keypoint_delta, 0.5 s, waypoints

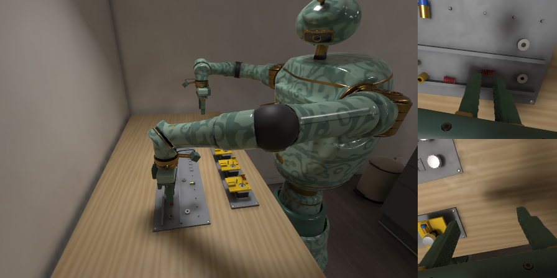R -33 348 1003, 1 100 0, -17 0 99, 78. L -116 452 470, 0 100 0, 6 0 -100, 18. Base. Camera 495, 1 47 88, 100 -1 0

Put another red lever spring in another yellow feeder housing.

R500500500 L501494499469501512530501487 B500500500
